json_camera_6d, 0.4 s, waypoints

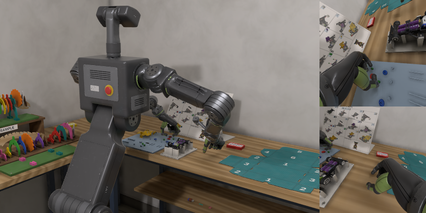R 235 207 1792, -27 73 62, 67 -32 67, 17, tips 15 24 124, 15 70 125, 7 44 74, -10 40 66, -21 39 60. L 57 170 2058, -1 97 24, -100 -1 -1, 14, tips 17 -26 107, 17 -68 108, 6 -44 74, -10 -40 66, -21 -39 59. Base. Camera 664, 0 -97 -23
{"right": {"position": [0.235, 0.207, 1.792], "rotation": [-0.691, -0.600, 0.402, 0.669, -0.321, 0.670], "gripper": 0.017, "thumb": [0.015, 0.024, 0.124], "index": [0.015, 0.070, 0.125], "middle": [0.007, 0.044, 0.074], "ring": [-0.010, 0.040, 0.066], "little": [-0.021, 0.039, 0.060]}, "left": {"position": [0.057, 0.170, 2.058], "rotation": [0.012, 0.238, -0.971, -1.000, -0.009, -0.015], "gripper": 0.014, "thumb": [0.017, -0.026, 0.107], "index": [0.017, -0.068, 0.108], "middle": [0.006, -0.044, 0.074], "ring": [-0.010, -0.040, 0.066], "little": [-0.021, -0.039, 0.059]}, "base": [0.000, 0.000, 0.000]}

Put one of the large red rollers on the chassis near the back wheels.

{"right": {"position": [0.235, 0.207, 1.792], "rotation": [-0.691, -0.600, 0.402, 0.669, -0.321, 0.671], "gripper": 0.017, "thumb": [0.015, 0.024, 0.124], "index": [0.015, 0.070, 0.125], "middle": [0.006, 0.043, 0.073], "ring": [-0.010, 0.040, 0.066], "little": [-0.021, 0.039, 0.059]}, "left": {"position": [0.048, 0.181, 2.089], "rotation": [0.126, 0.238, -0.963, -0.992, 0.019, -0.125], "gripper": 0.014, "thumb": [0.017, -0.026, 0.107], "index": [0.017, -0.068, 0.108], "middle": [0.006, -0.044, 0.074], "ring": [-0.010, -0.040, 0.066], "little": [-0.021, -0.039, 0.060]}, "base": [0.000, 0.000, 0.000]}
